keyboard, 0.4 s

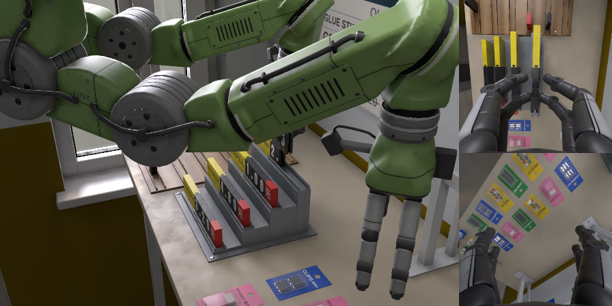R 185 378 480, 0 100 0, 39 0 92, 126, tips 18 -74 147, 18 74 147, -18 74 147, -18 -74 147. L 92 406 876, -10 96 24, 94 2 34, 23, tips 19 19 146, 18 -19 147, -18 -12 145, -18 12 145. Base. Camera 1429, -1 46 89, 100 2 0

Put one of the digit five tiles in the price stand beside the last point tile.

L> f5 w1
